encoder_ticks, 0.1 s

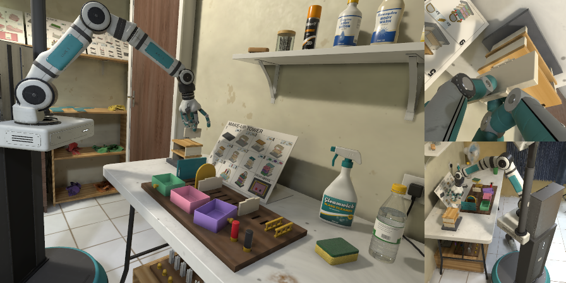R joints -27 27 94 8 44 -106, 612 308 963, 20 20 -96, -62 78 4, 7, tips 0 -11 147, -20 7 93, 7 9 147, -7 10 148, -76 -25 147. Torso joints 611. Base. Camera 730 -898 1153, -1 98 -20, 99 3 10
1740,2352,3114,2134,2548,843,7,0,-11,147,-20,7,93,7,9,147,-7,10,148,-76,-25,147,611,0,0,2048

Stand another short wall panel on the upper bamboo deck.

1672,2347,3125,2129,2524,903,0,0,-4,144,-20,7,93,4,5,145,-5,6,146,-77,-25,147,611,0,0,2048
